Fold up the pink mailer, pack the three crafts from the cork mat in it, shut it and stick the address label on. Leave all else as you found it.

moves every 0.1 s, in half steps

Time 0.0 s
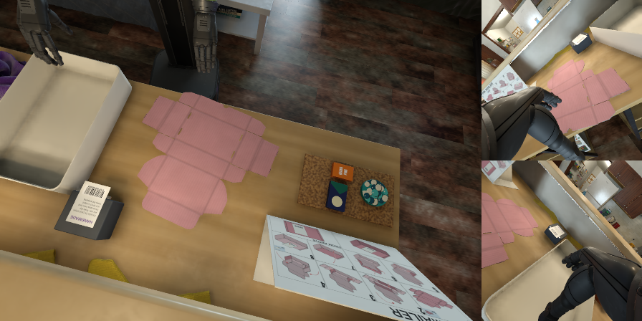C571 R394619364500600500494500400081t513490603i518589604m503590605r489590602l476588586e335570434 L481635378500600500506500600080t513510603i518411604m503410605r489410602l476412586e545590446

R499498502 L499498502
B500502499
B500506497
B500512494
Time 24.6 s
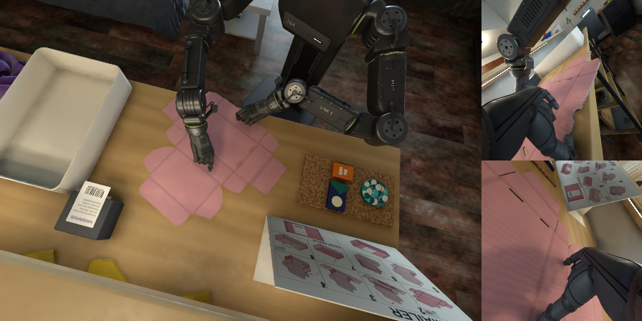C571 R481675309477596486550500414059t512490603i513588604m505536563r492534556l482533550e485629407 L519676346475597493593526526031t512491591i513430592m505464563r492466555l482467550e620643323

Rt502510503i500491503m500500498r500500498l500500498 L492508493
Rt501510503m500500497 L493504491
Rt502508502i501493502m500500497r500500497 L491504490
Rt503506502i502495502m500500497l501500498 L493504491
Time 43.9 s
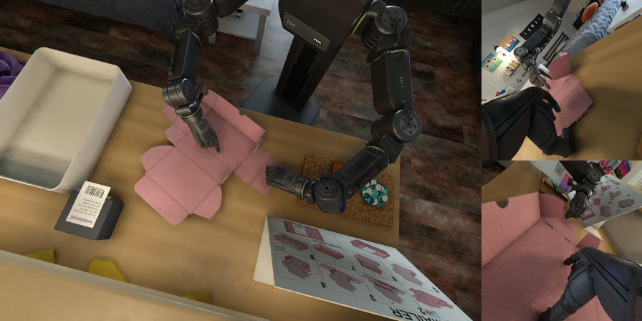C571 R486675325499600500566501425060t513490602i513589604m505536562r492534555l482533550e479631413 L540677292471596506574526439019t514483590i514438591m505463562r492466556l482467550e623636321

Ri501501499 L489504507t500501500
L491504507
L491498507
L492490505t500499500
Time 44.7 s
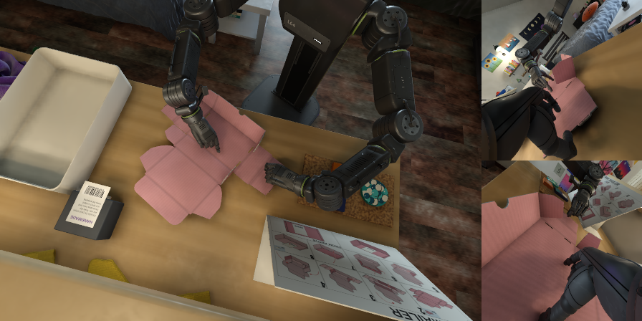C571 R486675325499600500566501425060t513489602i513589604m505536562r492534555l482533550e479631413 L539673293471596505575526439023t513486592i514438591m505463562r492466556l482467550e623635321

Ri502503498 L479466516t501494498
L476468519
L471472521t501492497
L468476523
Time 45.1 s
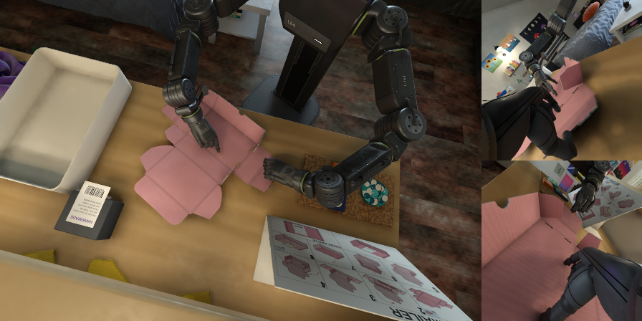C571 R486675325499600500566501425060t512489602i513589604m505536562r492534555l482533550e479631413 L536667295471596505575525439022t513486590i514438591m505463562r492466556l482467550e623632320

L468484524t501492498
L470490523t501493499
L483490511
L498490499
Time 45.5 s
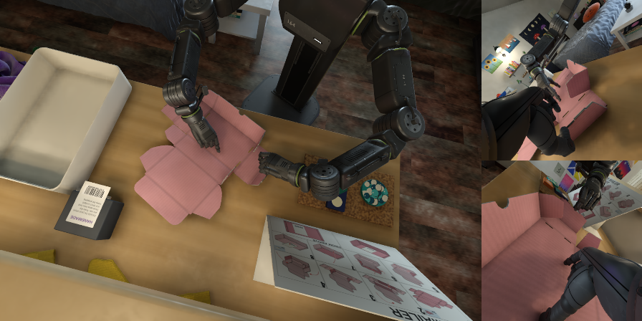C571 R486675325499600500566501425060t512490602i513589604m505536562r492534555l482533550e479631413 L532663298472596505575525438016t513480588i514438591m505463562r492466556l482467550e621631320

L505490493
Lt500502502
Lt500504502
L500500500t500505501
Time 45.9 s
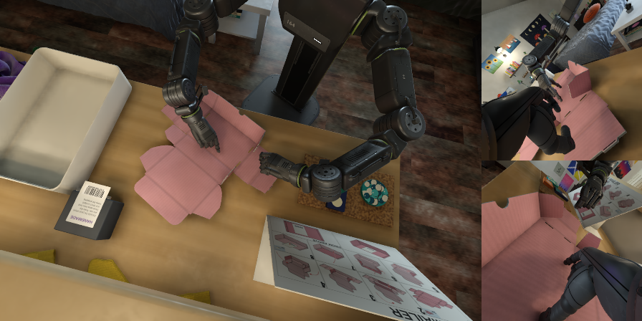C571 R486675325499600500566501425060t513490602i513589604m505536562r492534555l482533550e479631413 L533662298471596505575526439016t514480590i514438591m505463562r492466556l482467550e621631320

hold
Ri501502499
hold
hold
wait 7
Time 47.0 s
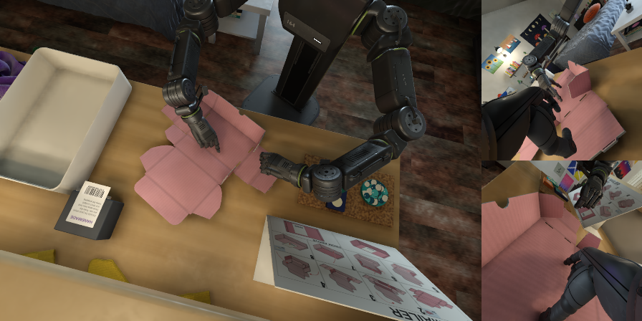C571 R486675325499600500566501425060t513490602i513589604m505536562r492534555l482533550e479631413 L533662297471596505575526439019t514483590i514438591m505463562r492466556l482467550e622631320

Ri501502499 L523514477506492507500t500499500i500501500e520506503
L548530456512486515500i500502500e540518508
L554556452517482523500t500494499i501506498m500500499r500500498l501500499
L538570465518484526500t500498500i500502500m500500501r500499500l501500500
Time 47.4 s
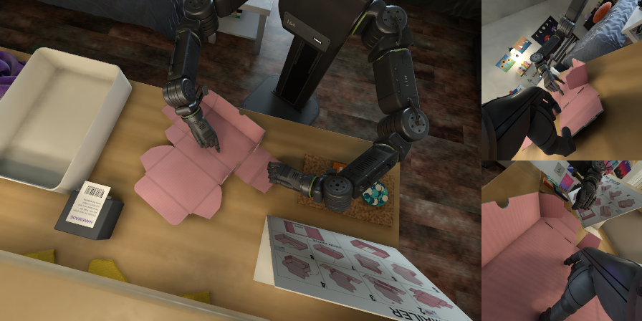C571 R486675325499600500566501425060t512490602i513589604m505536562r492534555l482533550e479631413 L540667292462592509576537446014t514480590i514442590m505463562r492466555l482467550e626634321

L514566486512490519500t500494499i501505499m500500499r500500499l500500499
Ri501502499 L493550502t500502501i500498501m500500501r500500501l500500501
L477526515t500502501
L468510524t500500501i500500501
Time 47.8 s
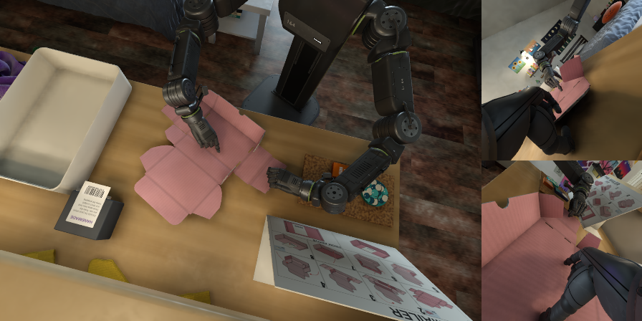C571 R486675325499600500566501425060t512490602i513589604m505536562r492534555l482533550e479631413 L539675292456589512575544450015t514480590i514441591m505464562r492466555l482467550e627640323

L473496522499502497500t500499500i500503500l500500499
L481488517498504495500t501494498i501507498m500500498r500500498l500500498
L490480509496506492500t501488496i502512495m500500497
L494480504496506492500t501488496i502511495r500500497l501500498
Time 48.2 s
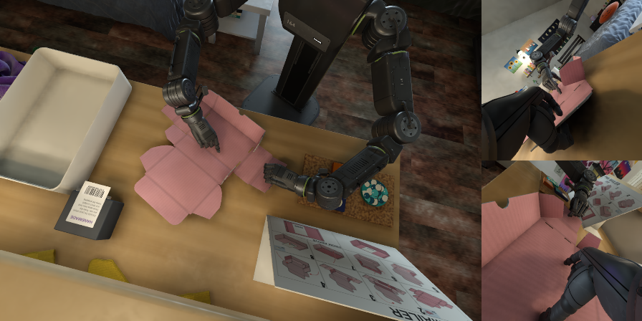C571 R486675325499600500566501425060t513490602i513589604m505536562r492534555l482533550e479631413 L536673295459590511575541448002t515472588i516451588m505464560r492466554l482467549e626639322

L494480504496506492500t501489496i501510496m500500497l501499498
L495482502495506492500t501492497i501506498m500500497r500500498
L497484503494506493500t502490496i502509497r500500498l500500498
L497484503494506493500t502489495i502510496m500500497r500500498l500500498
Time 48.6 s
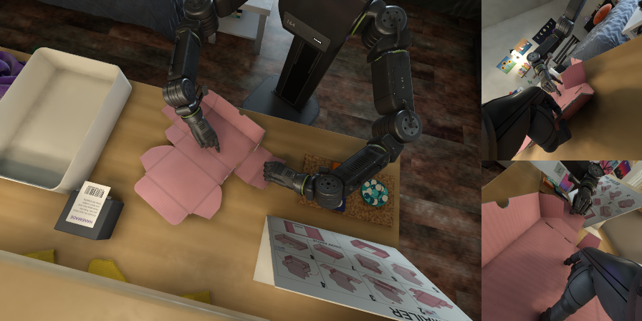C571 R486675325499600500566501425060t512490602i513589604m505536562r492534555l482533550e479631413 L536670295463592510575536444000t515468589i516454589m505463557r492466551l482467546e625637321

L494488504494506493500t501488493i502512494r500500498
L494488504495506492500t502487493i503513493m500500498r500500498l500500498e489482496
L493488506495506492500t502486492i503513492m500500498r500500498e491482497
L491488507495506492500i503513492m500500498r500499498l500499498e487480495
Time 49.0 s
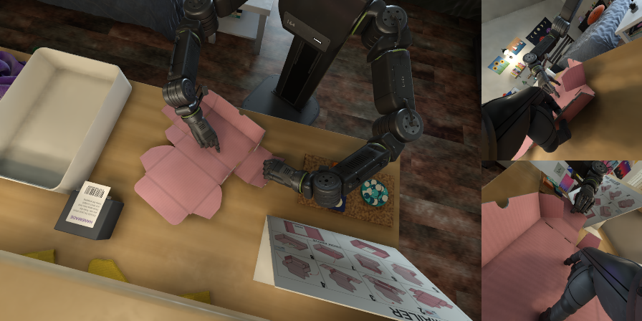C571 R486675325499600500566501425060t513490602i513589604m505536562r492534555l482533550e479631413 L535668296467594508574531440000t515468589i516455590m505463555r492466549l482467544e623634321

Ri502502499 L479484516491504488500m500500498
L467480526487502483500
L460480532482500479500
L459482532481500476500i502509493m500500498r499499499
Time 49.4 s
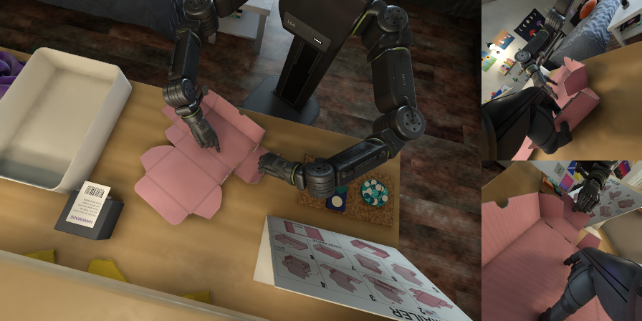C571 R486675325499600500566501425060t513489602i513589604m505536562r492534555l482533550e479631413 L531665299477597500576518437000t515472591i517460588m505461555r492465548l482465543e620630320

L459488530481500476500t502482489i502506495m500500498
L459488532483500477500t502480489i501505497m500501498
L459478532481498476500t502479487i501504497r500499499l500499500
L459468532481498476500t502478486
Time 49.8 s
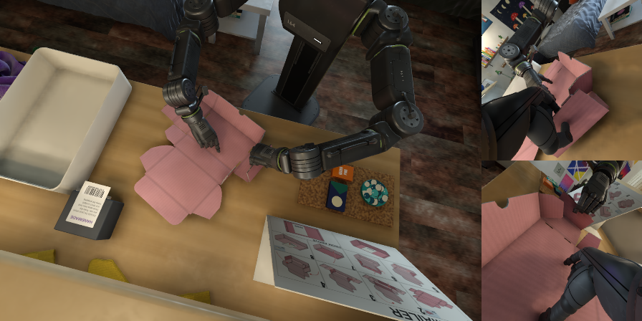C571 R486675325499600500566501425060t512489602i513589604m505536562r492534555l482533550e479631413 L526663303489599491577502436000t515473592i517459589m505461553r491465547l482465543e614625319

Re501514503 L459460532480500478500i501507495e448450502
L456460533484500479500e449448507
L455468535487500483500t502479487i502507494e443442509
L453476536490500486500e448446513
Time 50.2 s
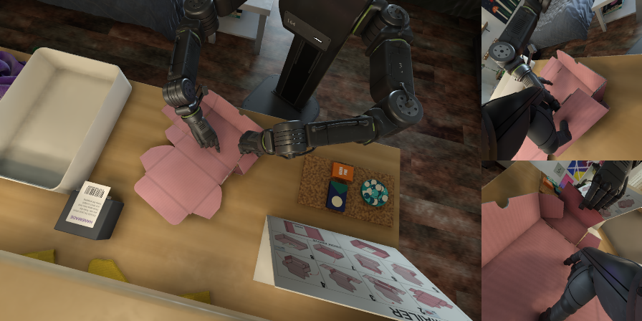C571 R486675325499600500566501425060t512490602i513589604m505536562r492534555l482533550e479631413 L519655309503598479577484438000t514470590i516457590m505461553r491464547l482464543e605616320

Ri501502499 L453488536493502489500i502510492e448458515
L453494534494502493500t502486492i502508494e450470514
L466500524497500497500t501496498i501503498
Lt500501501i500501500m500500501
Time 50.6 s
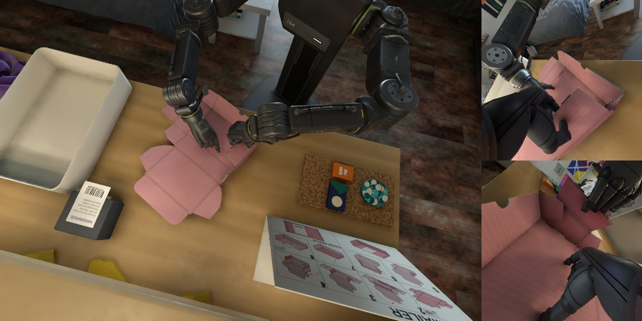C571 R486675325499600500566501425060t512490602i512589604m505536562r492534555l482533550e479631413 L513653314507597475576478438000t514470590i516456591m505462553r491464547l482464543e598609323

Ri502502499 Lt500502501i500499500m500499500
Ri502502499 Lt500503500i500499499m500499500
Ri502502499 Lt500503500i500498499
Lt500506500i499493500m500501501r500501501l500501501
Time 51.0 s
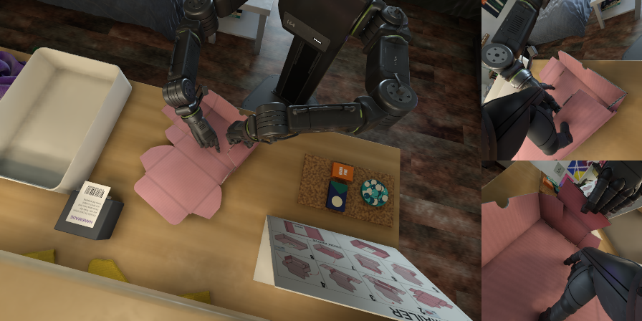C571 R486675325499600500566501425060t513490602i513589604m505536562r492534555l482533550e479631413 L513654314507597476576479438004t515474590i516454590m505461553r491464547l482465543e597609323

Lt499509501i498489501m500502505l500500502
Ri501502499 Lt499508501m500502506r500500504l500501503
Lt499505500m500501506r500501503l501502505
Lm500500504r500501506
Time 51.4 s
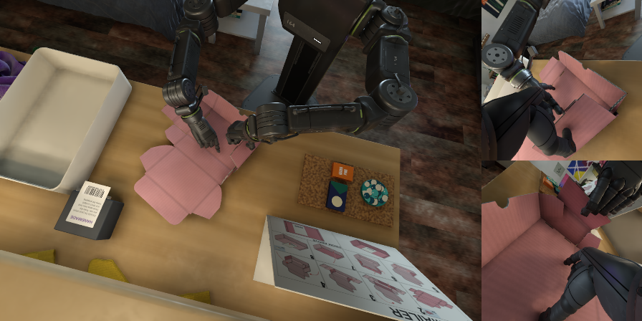C571 R486675325499600500566501425060t513490602i513589604m505536562r492534555l482533550e479631413 L513654314507597476576479438017t514483591i514444591m505463560r492465551l482467547e597609323

Lt500500499i500499500m500500503l500500502
L501498498502500501500t500499499r500500504l500500501
L510482491510498512500t500498499l500500501
L522466480519494524500t499503499i499495500m500500501r500500501
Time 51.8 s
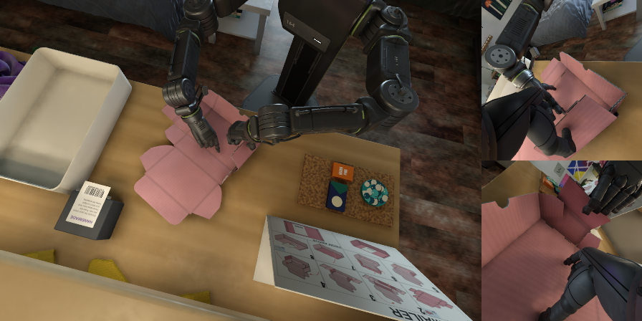C571 R486675325499600500566501425060t513490602i513589604m505536562r492534555l482533550e479631413 L513653314506597477576481438017t514483590i514443591m505463562r492466555l482467549e598610322

L536452473524490534500t499510500i499489500
L541450468523484536500t498517505i498485504
L544448467520478537500t499514509i499486507l501500501
L541452470517474534500t500507507
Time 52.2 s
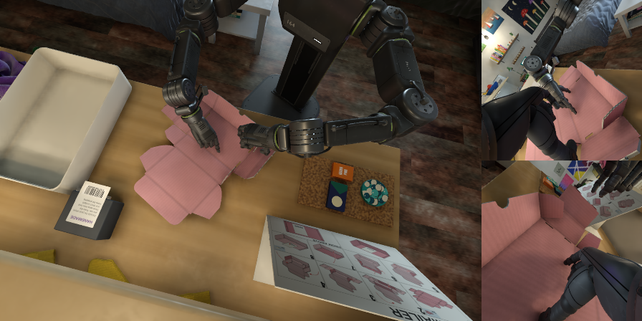C571 R486675325499600500566501425060t513490602i513589604m505536562r492534555l482533550e479631413 L520643309484598491583509445041t512499597i512426597m505463562r492466555l482467550e612613320

L531466479511480523500t500500503
L515484488506490513500t500498500
hold
hold
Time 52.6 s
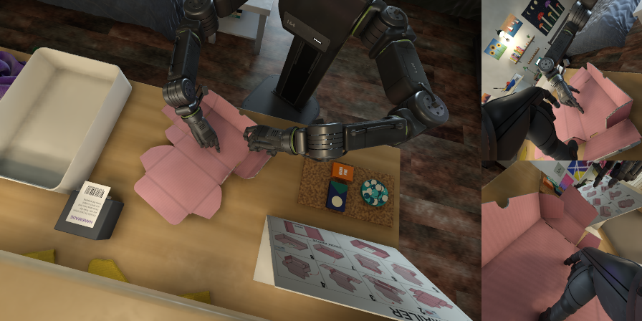C571 R486675325499600500566501425060t513490602i513589604m505536562r492534555l482533550e479631413 L522640307476597493586518452041t512497598i513424599m505463562r492466555l483467550e620614319

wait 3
Lt501501501i500498502m500500503r500501501
Lt501505504i502494505m499499517r500502510l500501503
Lt501510506i504491506m498482535r499493532l500500521
Lt501511504i505490503m498454537r496467545l497481538
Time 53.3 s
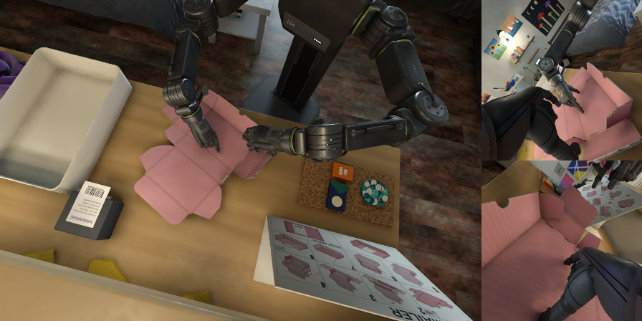C571 R486675325499600500566501425060t513490602i513589604m505536562r492534555l482533550e479631413 L522640307477597494586518452050t513502602i514417603m504461581r491468568l483469556e620614319

Ri502501499 Lt501507501i503496501m499455524r498445535l494451533
Ri502501499 Lt499503500i502497500m500468508r499457516l494447514
Ri502501499 Lt499502500m500484500r501477501l496467499
Li500499500r500489498l500488496
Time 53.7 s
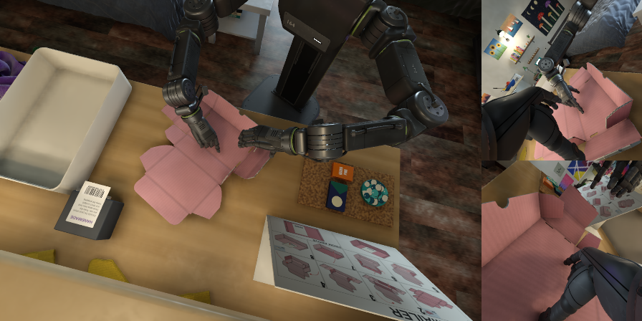C571 R486675325499600500566501425060t513490602i513589604m505536562r492534555l482533550e479631413 L522640307477597494586517451080t513510603i518411604m503415606r490417604l476417588e620614319

Ll500495497
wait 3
Ri501502499
hold
hold
R497496509499502497500t501508503i500496501
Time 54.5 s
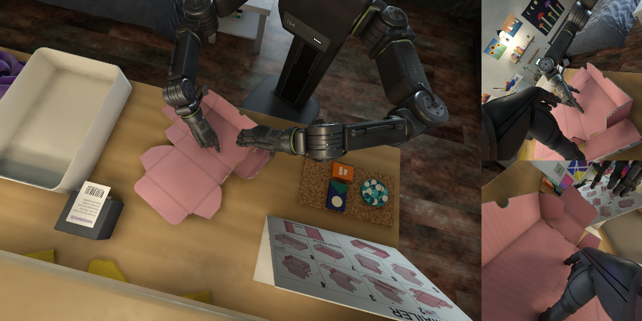C571 R486675325499600500566501425060t513490602i513589604m505536562r492534555l482533550e479631413 L522640307477597494586517451080t513510603i518411604m503411605r489410603l477415587e620614319

R491468518497508497500t501512499i500490498
R480442537491522495500t501518491i500487495e447480568
R470422559488534493500t500514487i500489492e432470592 L498498510498498499500t500498501i500502501m500503500r500502499l500501500
R464418576486542491500t499505492i500492490 L483508534496492494500t500497501m500502501r500505499e491486501
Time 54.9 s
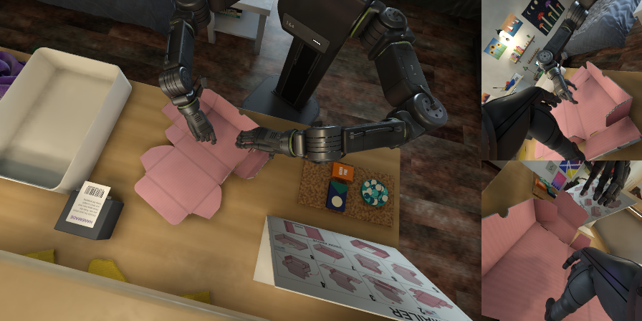C571 R484670328500600498560498420038t513506599i513576601m505536562r492534555l482533550e472628422 L522640306477597494586518452080t513510603i518411604m503411605r489410603l477415587e620614319

R462422582484544490500t500502495i500496494 L459524560494484487500t500487503i500506502m500504501e471474502
R474436588484546490500i500497496 L435538585492476480500t500497501i500503501m500503500r500502500l499498499
R491450599484544490500t500509498i501493500m500500499r500500499l500500499 L424552596491472478500t500490502i500506502m500504500
R522476615484538492500t500500499i500499498m500501500r500499500l500499500 L422570586495480479500t500504499i500499500m500501500
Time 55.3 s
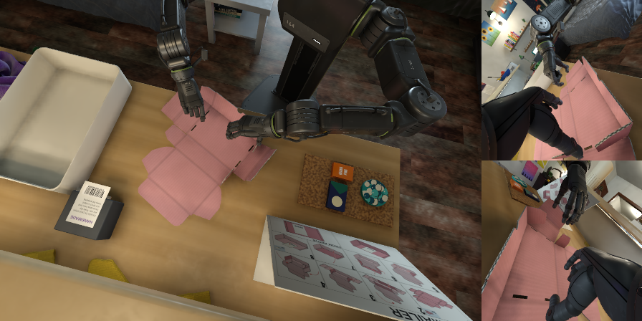C571 R478656344503599487534486407029t513511591i513569593m505536562r492534555l482533550e462624444 L513646318488598488592507462074t513503605i517416606m503416605r489415602l477418589e613609320

R547498622485532495500t500503500i500496499m500500499r500500499 L426590562500490483500t500496501i500501500m500501500
R560512616487524495500t500496500i500503498m500500501r500500501 L437604532506500489500t500505499i500498499m500499500
R560514599489520496500i500502499 L454610511511506493500e433558509
R542510564493512495500 L475600499511506498500
